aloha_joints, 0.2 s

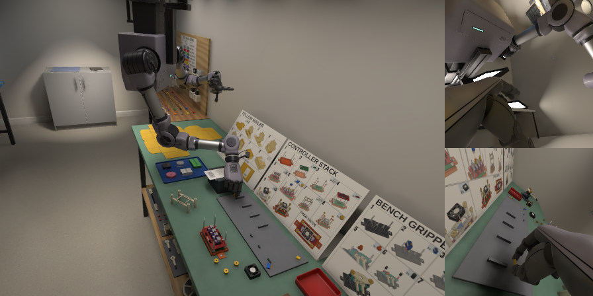R joints 13 -8 79 -47 -82 74, 497 -320 42, -3 -7 -100, 33 -94 6, 0, tips 13 37 124, 21 57 125, 5 44 66, -12 41 58, -27 38 53. L joints -11 53 138 158 -36 -166, 358 107 416, 74 -64 18, 66 65 -39, 96, tips 15 12 123, 26 -105 124, 5 -106 125, -16 -106 122, -40 -102 103. Torso joints 538. Base. Camera 535 -1269 727, -10 89 -44, 99 15 7
[-0.193, 0.920, 2.416, 2.762, -0.634, -2.902, 1.00, 0.015, 0.012, 0.123, 0.026, -0.105, 0.124, 0.005, -0.106, 0.125, -0.016, -0.106, 0.122, -0.040, -0.102, 0.103, 0.220, -0.137, 1.372, -0.824, -1.430, 1.290, 0.00, 0.013, 0.037, 0.124, 0.021, 0.057, 0.125, 0.005, 0.044, 0.066, -0.012, 0.041, 0.058, -0.027, 0.038, 0.053, 0.538, 0.000, 0.000, 0.000]

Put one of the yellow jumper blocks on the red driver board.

[-0.193, 0.920, 2.416, 2.761, -0.634, -2.901, 1.00, 0.015, 0.012, 0.123, 0.026, -0.105, 0.124, 0.005, -0.106, 0.125, -0.016, -0.106, 0.122, -0.040, -0.102, 0.103, 0.216, -0.122, 1.434, -0.795, -1.461, 1.252, 0.00, 0.018, 0.055, 0.117, 0.020, 0.039, 0.117, 0.005, 0.044, 0.063, -0.012, 0.042, 0.056, -0.027, 0.039, 0.051, 0.538, 0.000, 0.000, 0.000]
